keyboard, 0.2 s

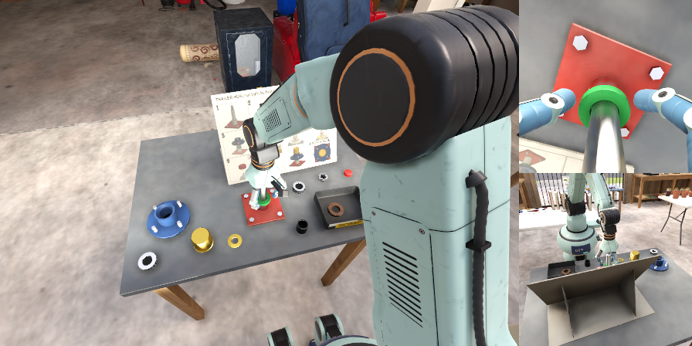R 8 583 396, 0 100 0, -100 0 -9, 58, tips 0 -38 147, 32 19 147, -31 18 146. Base. Camera 650, 0 77 64, 100 0 0

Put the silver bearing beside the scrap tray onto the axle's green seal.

> r1 z6 index -1 -1 0
